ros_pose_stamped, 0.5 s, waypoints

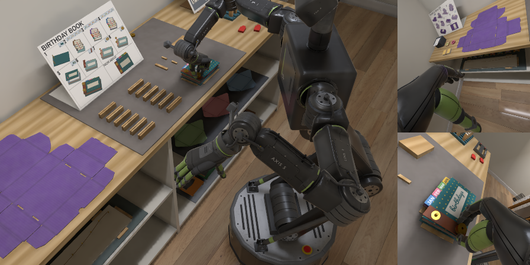R 395 -353 856, 0 -1 -100, -61 -79 1, 19, tips 12 30 124, 25 63 125, 7 66 126, -10 43 56, -22 42 51. L 402 390 1098, 0 0 -100, -100 0 0, 96, tips 15 12 123, 21 -106 124, 4 -106 125, -13 -107 122, -28 -104 102. Base. Camera 415 1070 1990, -1 -69 -73, -100 3 -2
right_pose: {position: {x: 0.3947, y: -0.3535, z: 0.8562}, orientation: {x: 0.947, y: -0.323, z: 0.002, w: 0.004}}
right_gripper: {position: 0.0194}
right_thumb: {thumb_x: 0.0115, thumb_y: 0.0300, thumb_z: 0.1237}
right_index: {index_x: 0.0248, index_y: 0.0628, index_z: 0.1253}
right_middle: {middle_x: 0.0069, middle_y: 0.0659, middle_z: 0.1263}
right_ring: {ring_x: -0.0102, ring_y: 0.0429, ring_z: 0.0561}
right_little: {little_x: -0.0218, little_y: 0.0415, little_z: 0.0508}
left_pose: {position: {x: 0.4023, y: 0.3897, z: 1.0982}, orientation: {x: 0.708, y: -0.706, z: 0.002, w: 0.001}}
left_gripper: {position: 0.0960}
left_thumb: {thumb_x: 0.0151, thumb_y: 0.0120, thumb_z: 0.1231}
left_index: {index_x: 0.0211, index_y: -0.1057, index_z: 0.1242}
left_middle: {middle_x: 0.0040, middle_y: -0.1062, middle_z: 0.1253}
left_ring: {ring_x: -0.0125, ring_y: -0.1069, ring_z: 0.1215}
left_little: {little_x: -0.0281, little_y: -0.1044, little_z: 0.1022}
base: {forward: 0.0000, left: 0.0000, turn_left: 0.000}

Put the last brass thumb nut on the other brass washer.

right_pose: {position: {x: 0.3935, y: -0.3519, z: 0.8555}, orientation: {x: 0.946, y: -0.324, z: 0.001, w: 0.003}}
right_gripper: {position: 0.0389}
right_thumb: {thumb_x: 0.0148, thumb_y: 0.0201, thumb_z: 0.1248}
right_index: {index_x: 0.0237, index_y: 0.0736, index_z: 0.1251}
right_middle: {middle_x: 0.0068, middle_y: 0.0738, middle_z: 0.1259}
right_ring: {ring_x: -0.0102, ring_y: 0.0417, ring_z: 0.0605}
right_little: {little_x: -0.0220, little_y: 0.0396, little_z: 0.0563}
left_pose: {position: {x: 0.4022, y: 0.3904, z: 1.0979}, orientation: {x: 0.708, y: -0.706, z: 0.003, w: 0.001}}
base: {forward: 0.0001, left: 0.0001, turn_left: 0.000}
